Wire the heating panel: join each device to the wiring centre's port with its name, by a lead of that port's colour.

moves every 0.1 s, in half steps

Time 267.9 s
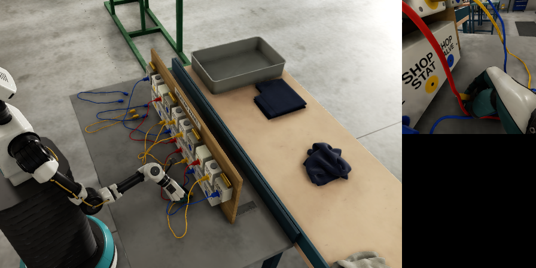C546 R503872508557577529545500411002t515533624i519557626m506543572r490540564l479539558e393847481

Rm500500497r500500497
Rm500500497r500500497l501501498
Rm500500497r500500497l500500498
Rm500500497r500500497l500500498
hold
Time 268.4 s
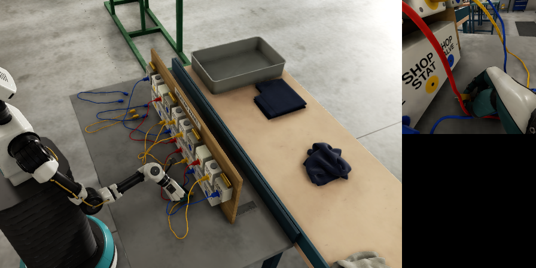C546 R503872508557577529545500411002t514534624i519557626m506543567r490540560l479540554e393847481

R493488499t504523492m500500497r500501497l500501498
R486474496499500498500
R478452498501504497500
R471434505501510497500i501476489m500501498r499501499l500501498
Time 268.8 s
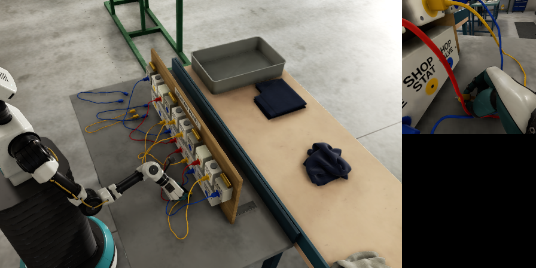C546 R501868507558577528544500410001t513534624i519557626m506543565r490541557l479540552e392848479

R480432518500512500500
R507450528500512500500
R528472530m500501499r500501499
R531490524
